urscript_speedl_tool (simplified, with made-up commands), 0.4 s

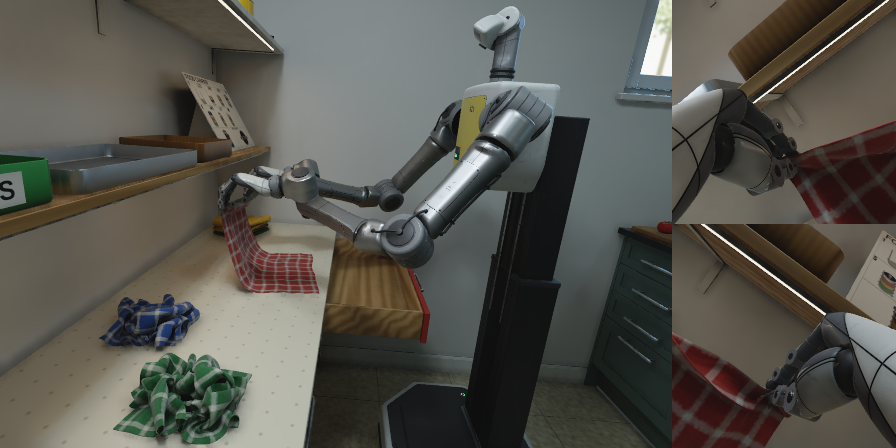R -301 265 1329, -65 76 -8, -75 -65 -10, 0, tips 17 44 134, 26 54 136, 5 53 136, -12 51 131. L -294 246 1031, -66 75 4, 75 66 -5, 0, tips 18 -48 133, 28 -57 135, 7 -55 134, -11 -52 132. Base. Camera 1313, 2 26 97, 100 -7 0

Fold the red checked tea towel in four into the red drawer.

right: speedl(in_tool([-0.008, 0.000, 0.119, -0.04, 0.02, -0.03]), a=5)
right: rq_move(255)
right: set_thumb([0.000, 0.000, 0.000])
right: set_index([0.000, 0.000, 0.000])
right: set_middle([0.000, 0.000, 0.000])
right: set_ring([0.000, 0.000, 0.000])
left: speedl(in_tool([-0.006, 0.008, 0.095, 0.03, -0.05, -0.04]), a=5)
left: rq_move(254)
left: set_thumb([0.000, 0.000, 0.000])
left: set_index([0.000, 0.000, 0.000])
left: set_middle([0.000, 0.000, 0.000])
left: set_ring([0.000, 0.000, 0.000])
set_base([0.000, 0.000, 0.000])
